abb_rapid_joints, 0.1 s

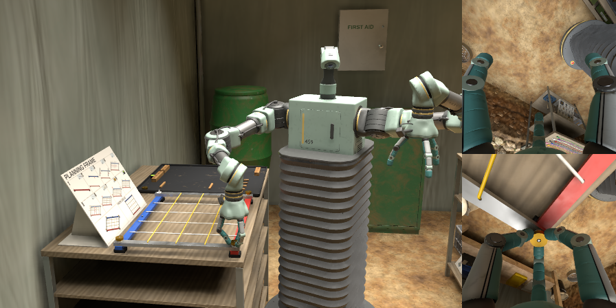R joints 81 16 -90 64 -128 101 77, 606 -104 55, 0 0 -100, -50 87 0, 20, tips 0 -17 145, 15 9 145, -16 9 146. L joints 119 72 -90 108 -132 148 -111, 382 417 327, 0 0 -100, 0 -100 0, 142, tips 0 82 147, 71 -41 147, -71 -41 147. Torso joints 357. Base. Camera 1870 638 743, -83 -49 -26, -51 86 -2
T_ROB_R: MoveAbsJ [81.2,16.4,-89.9,64.1,-128.1,101.2,76.8], vmax, fine, tool0;
T_ROB_R: g_MoveTo 19.6;
T_ROB_R: Set_thumb [0.0,-17.5,145.4];
T_ROB_R: Set_index [15.0,9.0,144.9];
T_ROB_R: Set_middle [-16.1,9.0,145.8];
T_ROB_L: MoveAbsJ [118.8,71.9,-90.1,107.8,-132.5,148.1,-110.7], vmax, fine, tool0;
T_ROB_L: g_MoveTo 142.1;
T_ROB_L: Set_thumb [0.0,82.0,146.6];
T_ROB_L: Set_index [71.1,-41.1,146.5];
T_ROB_L: Set_middle [-71.1,-41.0,146.5];
Set_torso [357.1];
Set_base [0.0,0.0,0.0];

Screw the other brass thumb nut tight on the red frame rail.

T_ROB_R: MoveAbsJ [80.0,16.1,-87.2,63.8,-131.2,103.5,97.4], vmax, fine, tool0;
T_ROB_R: g_MoveTo 4.6;
T_ROB_R: Set_thumb [0.0,8.0,130.1];
T_ROB_R: Set_index [-17.6,-5.5,120.9];
T_ROB_R: Set_middle [15.2,-12.6,120.8];
